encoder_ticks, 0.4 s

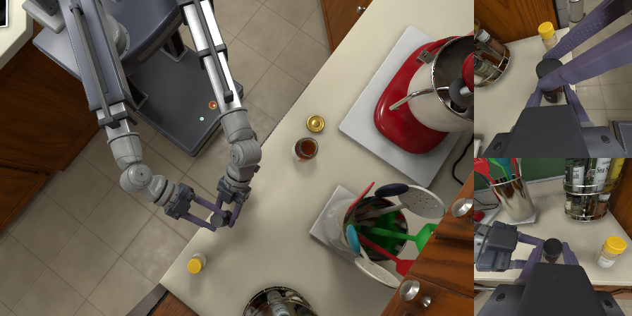R joints 33 19 18 51 -48 -46, 625 -377 1048, 87 13 -47, 2 -97 -24, 37. L joints -35 121 132 32 -56 -66, 638 -362 991, 21 -67 -71, -97 -8 -21, 41. Torso joints 671. Camera 650 -319 1887, -10 13 -99, 80 60 0
2421,19,18,2629,1497,1521,37,1654,121,132,2408,1407,1302,41,671

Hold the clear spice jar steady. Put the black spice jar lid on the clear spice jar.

2398,13,13,2580,1559,1649,48,1628,111,122,2308,1491,1414,32,671
